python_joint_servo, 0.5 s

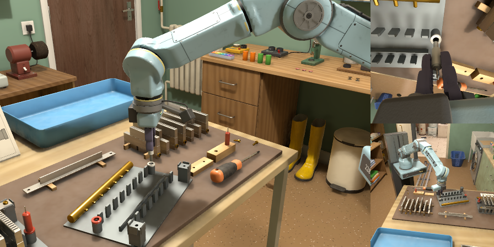R joints -5 58 -3 57 -19 76 -15, 732 39 96, -1 0 -100, -7 -100 1, 11. Torso joints 581. Base. Camera 616 791 476, 4 -92 -40, -100 -5 1
arm.servo_j([-0.081, 1.016, -0.049, 1.001, -0.334, 1.334, -0.268])
arm.gripper.move(0.011)
torso.move(0.581)
base.move(0.000, 0.000, 0.000)

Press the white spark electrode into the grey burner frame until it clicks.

arm.servo_j([-0.078, 1.017, -0.046, 1.022, -0.322, 1.294, -0.256])
arm.gripper.move(0.000)
